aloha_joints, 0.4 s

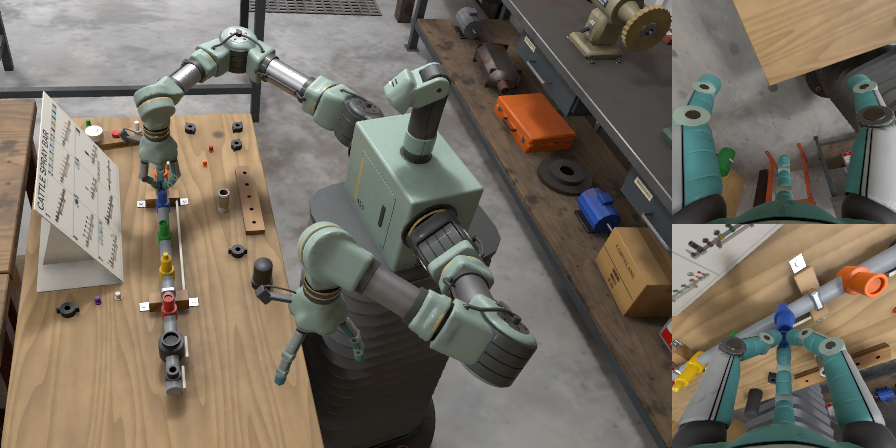R joints 105 59 -108 98 -114 102 -13, 490 -368 1010, 0 0 -100, -94 -34 0, 7, tips 0 -12 146, 10 5 146, -10 6 146. L joints 143 59 -115 111 -103 125 -85, 380 326 1215, 0 0 -100, 0 -100 0, 142, tips 0 82 147, 71 -41 147, -71 -41 147. Torso joints 399. Base. Camera 709 892 2154, -36 -61 -70, -91 39 13
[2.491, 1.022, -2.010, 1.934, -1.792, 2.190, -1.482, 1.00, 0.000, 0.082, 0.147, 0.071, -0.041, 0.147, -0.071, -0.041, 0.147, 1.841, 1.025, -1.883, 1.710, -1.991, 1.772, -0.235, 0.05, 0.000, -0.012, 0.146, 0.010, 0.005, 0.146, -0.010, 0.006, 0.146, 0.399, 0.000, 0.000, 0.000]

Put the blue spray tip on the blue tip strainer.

[2.491, 1.022, -2.010, 1.934, -1.792, 2.190, -1.481, 1.00, 0.000, 0.082, 0.147, 0.071, -0.041, 0.147, -0.071, -0.041, 0.147, 1.827, 1.030, -1.883, 1.713, -1.995, 1.758, -0.230, 0.00, 0.000, -0.004, 0.142, 0.000, 0.000, 0.141, -0.001, 0.000, 0.141, 0.399, 0.000, 0.000, 0.000]
